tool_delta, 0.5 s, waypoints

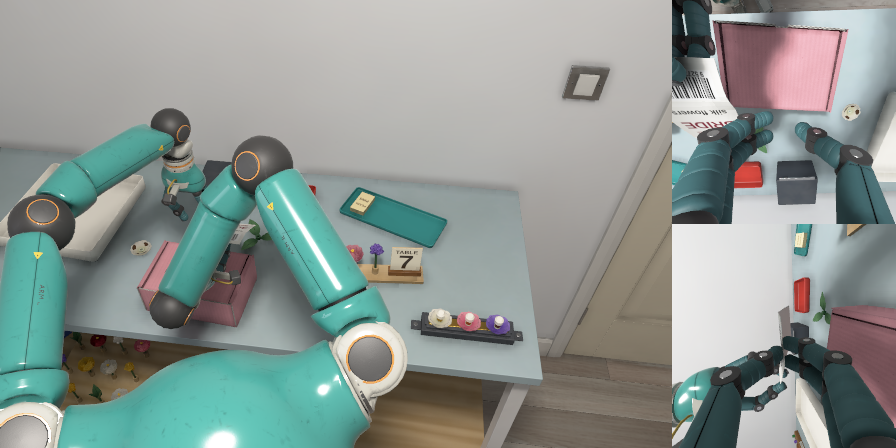R -241 861 797, 18 31 93, -4 95 -31, 0, tips 0 -8 145, 12 5 146, -12 6 146. L -314 867 878, -1 100 0, -98 -1 21, 23, tips 0 21 145, 12 -20 147, -12 -19 147. Base. Camera 1068, 0 71 70, 100 0 0

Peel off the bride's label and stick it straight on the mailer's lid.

R423546486495502501500t500507497i500495498m500496498 L504486522500500500501t500500499i500500500m500500500 B500500500
